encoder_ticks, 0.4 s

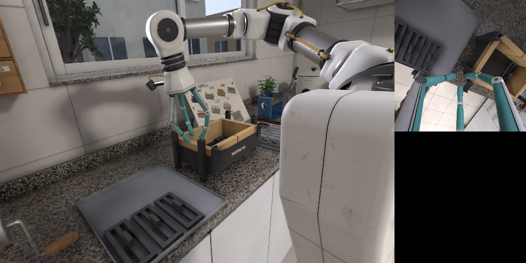R joints 120 24 -100 100 -71 99 -25, 441 -42 194, 3 -21 -98, 14 -97 21, 29, tips 0 -21 200, 18 11 200, -18 10 200. Torso joints 338. Base. Camera -32 274 421, 77 -54 -35, -59 -80 -7
3409,2317,913,3181,1242,3174,1760,29,0,-21,200,18,11,200,-18,10,200,338,0,0,2048

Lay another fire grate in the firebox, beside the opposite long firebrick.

3356,2176,895,3179,1227,3097,1889,29,0,-21,200,18,11,200,-18,11,200,338,0,0,2048
